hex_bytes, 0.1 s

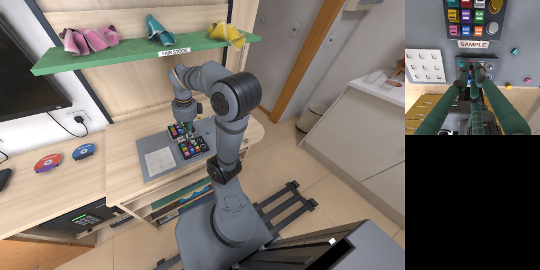R -73 503 448, -1 100 0, 33 0 94, 15. Base. Head -24 48. Camera 581, 0 74 67, 100 0 0

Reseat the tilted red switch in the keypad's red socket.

7BC8257D9800800800ED4800800800800800
